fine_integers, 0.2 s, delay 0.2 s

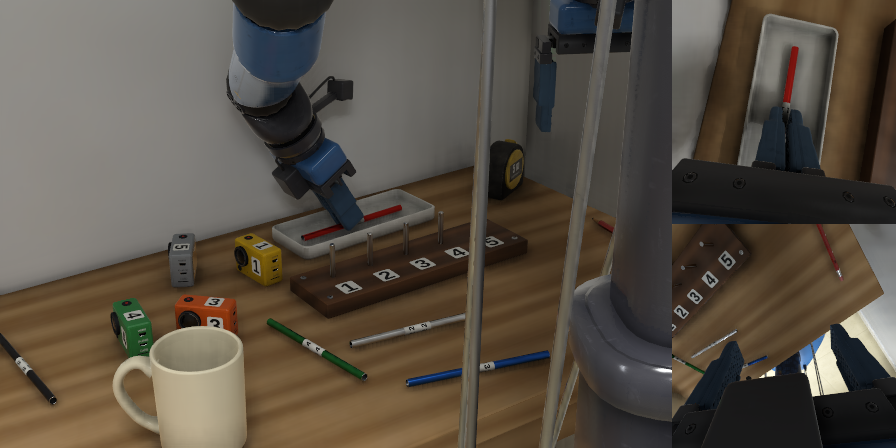R 455 -74 200, 0 0 -100, 0 -100 0, 94. L 627 179 23, 27 -43 -86, -85 -53 0, 7. Base. Camera -642 238 583, 91 -3 -41, -5 -100 -2
45520,-7356,19995,31414,1,-10,9400,62740,17853,2312,24579,-13544,6741,720,0,0,0

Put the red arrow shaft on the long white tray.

45522,-7347,19978,31414,1,-4,9400,62706,17787,2261,24581,-13540,6745,2620,0,-3,-2
